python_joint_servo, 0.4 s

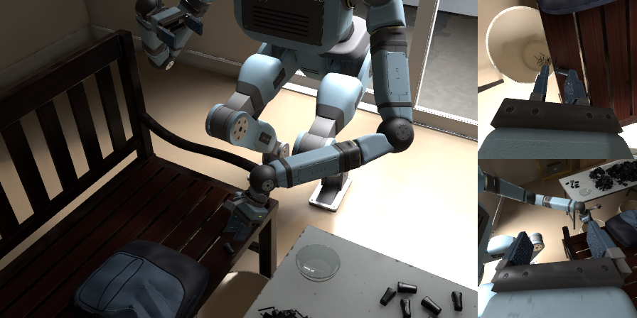R joints 16 31 -5 139 -89 70 -23, 406 -167 498, 19 96 -21, 98 -20 0, 94. L joints 37 26 -54 81 33 -55 22, 691 165 99, 50 -22 -83, -38 -92 2, 30. Torso joints 41. Camera 1482 714 1131, -65 -43 -63, -53 85 -4
right.servo_j([0.273, 0.535, -0.080, 2.418, -1.548, 1.230, -0.404])
right.gripper.move(0.094)
left.servo_j([0.644, 0.447, -0.941, 1.405, 0.570, -0.969, 0.378])
left.gripper.move(0.030)
torso.move(0.041)

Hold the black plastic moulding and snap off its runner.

left.servo_j([0.652, 0.439, -0.952, 1.385, 0.575, -0.960, 0.348])
